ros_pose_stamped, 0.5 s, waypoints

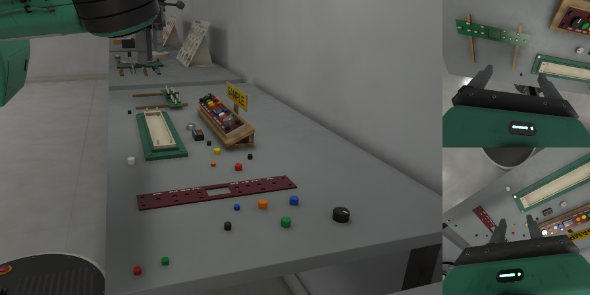R 445 -146 1058, -1 0 -100, 30 95 0, 46. L 532 338 1026, -1 0 -100, 0 -100 0, 102. Base. Camera 374 -1029 1179, 26 89 -37, 96 -28 0
right_pose: {position: {x: 0.4446, y: -0.1457, z: 1.0577}, orientation: {x: -0.152, y: -0.988, z: 0.002, w: 0.005}}
right_gripper: {position: 0.0455}
left_pose: {position: {x: 0.5318, y: 0.3385, z: 1.0258}, orientation: {x: 1.000, y: 0.000, z: -0.004, w: 0.002}}
left_gripper: {position: 0.1020}
base: {forward: 0.0000, left: 0.0000, turn_left: 0.000}

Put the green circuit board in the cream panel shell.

right_pose: {position: {x: 0.5185, y: -0.1747, z: 0.9818}, orientation: {x: -0.422, y: -0.907, z: 0.000, w: 0.003}}
left_pose: {position: {x: 0.5781, y: 0.4281, z: 0.8798}, orientation: {x: 1.000, y: 0.000, z: 0.001, w: 0.000}}
